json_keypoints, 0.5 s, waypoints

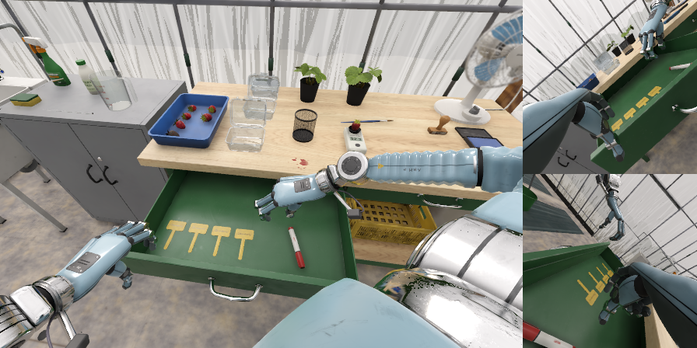R 348 -306 142, 11 -8 -99, 58 81 -1, 48, tips 16 57 127, 26 122 127, 7 122 127, -9 63 72, -21 60 63. L 437 48 163, 6 -7 -100, -61 78 -9, 74, tips 16 -41 127, 24 -128 128, 6 -133 127, -11 -138 122, -27 -141 106. Camera 94 -49 671, 56 -42 -71, -60 -80 0
{"right": {"points": [335.1, -296.5, 261.1, 327.8, -334.2, 142.4, 367.6, -278.6, 142.0], "thumb": [15.8, 57.2, 127.5], "index": [26.0, 121.8, 127.2], "middle": [6.6, 122.2, 127.4], "ring": [-9.3, 62.9, 71.8], "little": [-20.5, 60.4, 62.6]}, "left": {"points": [430.1, 56.4, 282.3, 408.0, 84.8, 158.6, 465.4, 11.4, 166.9], "thumb": [16.3, -40.5, 127.3], "index": [24.4, -128.1, 128.4], "middle": [6.0, -133.0, 127.3], "ring": [-11.4, -137.5, 122.4], "little": [-27.5, -140.7, 106.1]}}

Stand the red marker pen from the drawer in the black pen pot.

{"right": {"points": [331.0, -355.5, 202.0, 315.7, -386.0, 81.9, 345.8, -324.3, 82.1], "thumb": [15.7, 56.1, 127.3], "index": [26.0, 122.0, 127.2], "middle": [6.6, 122.4, 127.4], "ring": [-9.5, 62.9, 71.7], "little": [-19.7, 60.5, 62.7]}, "left": {"points": [431.5, 53.4, 322.6, 407.5, 84.1, 198.7, 468.2, 5.9, 207.5], "thumb": [16.2, -41.0, 127.5], "index": [24.3, -136.3, 127.4], "middle": [6.1, -137.1, 127.3], "ring": [-11.4, -138.2, 122.4], "little": [-27.6, -141.3, 105.8]}}
